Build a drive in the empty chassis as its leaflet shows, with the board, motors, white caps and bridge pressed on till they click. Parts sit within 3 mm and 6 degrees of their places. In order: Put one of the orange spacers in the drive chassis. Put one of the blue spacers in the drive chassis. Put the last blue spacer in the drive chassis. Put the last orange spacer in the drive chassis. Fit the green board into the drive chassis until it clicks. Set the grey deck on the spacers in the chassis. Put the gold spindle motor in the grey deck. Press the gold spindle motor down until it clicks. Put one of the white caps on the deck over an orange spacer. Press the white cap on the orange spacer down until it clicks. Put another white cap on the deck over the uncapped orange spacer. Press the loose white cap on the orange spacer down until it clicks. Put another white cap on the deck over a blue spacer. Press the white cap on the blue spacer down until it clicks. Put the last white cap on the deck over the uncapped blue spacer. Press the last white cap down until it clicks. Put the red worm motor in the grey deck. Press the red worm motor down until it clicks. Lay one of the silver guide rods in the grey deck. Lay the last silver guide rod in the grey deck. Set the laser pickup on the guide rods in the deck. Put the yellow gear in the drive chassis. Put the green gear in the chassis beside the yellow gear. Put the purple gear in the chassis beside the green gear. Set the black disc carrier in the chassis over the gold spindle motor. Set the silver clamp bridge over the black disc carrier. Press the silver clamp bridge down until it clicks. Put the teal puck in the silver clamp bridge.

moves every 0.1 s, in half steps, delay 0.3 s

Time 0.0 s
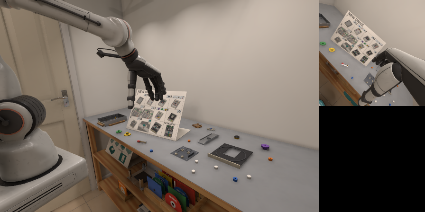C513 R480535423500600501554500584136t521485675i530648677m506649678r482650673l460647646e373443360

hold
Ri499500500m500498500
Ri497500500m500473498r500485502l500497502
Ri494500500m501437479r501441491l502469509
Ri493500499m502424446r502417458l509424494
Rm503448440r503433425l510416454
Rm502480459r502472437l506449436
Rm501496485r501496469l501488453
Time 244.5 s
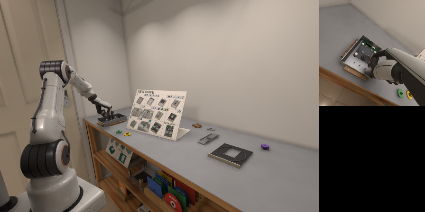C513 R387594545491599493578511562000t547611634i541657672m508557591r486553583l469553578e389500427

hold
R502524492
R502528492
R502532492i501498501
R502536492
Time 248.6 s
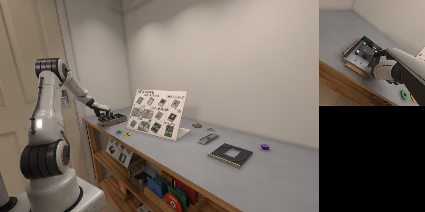C513 R386599543499600502575500566000t547611634i539669667m508557591r486553583l469553578e388498423

R510540500i504451513
R508534500i503452512
R502530499i502456510
R495526495i500458508
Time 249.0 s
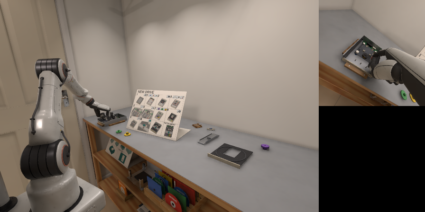C513 R387599543499600501575500566000t547611634i540667668m508557591r486553583l469553578e388498424

R492522492i499461507
R492516492
R490512489i498467506
R490506491
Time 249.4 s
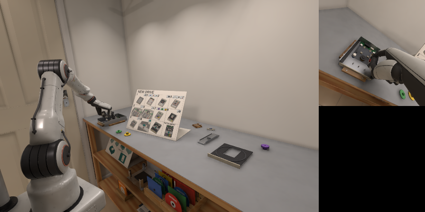C513 R388597545496600500579503561000t547611634i544654673m508557591r486553583l469553578e388499425

R488500491i498470505
R488494491i498472505
R488492491i497473504
R491492494i494477503
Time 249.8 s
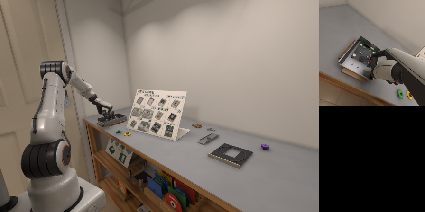C513 R389595545493600495579509560000t547611634i545649674m508557591r486553583l469553578e389500427

R493494494i494479503
Ri493481503
Ri495485502
Ri496489502
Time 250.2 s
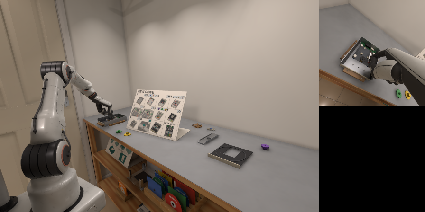C513 R387591546491599492578512561000t547611634i545639677m508557591r486553583l469553578e389500427

Ri496492501
Ri496494501
R500508492i496496501
R503502497i496498501
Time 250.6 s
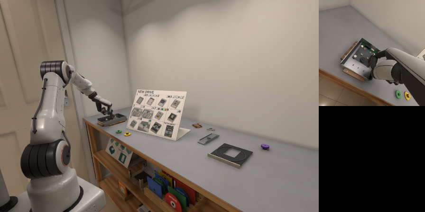C513 R387590546491599493577512562000t547611634i542638678m508557591r486553583l469553578e389500427

R506500499
R508498500i497501500
R508496502i499504499
R508494502i502511497
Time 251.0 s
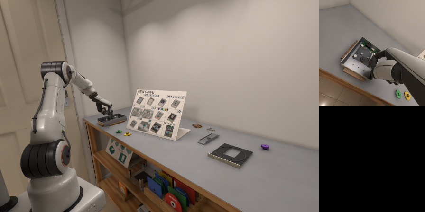C513 R387591546490599491577513562000t547611634i540641677m508557591r486553583l469553578e389500427

R508492502i503512496
R506490501i503510496
R504484501
R502480500i501503499
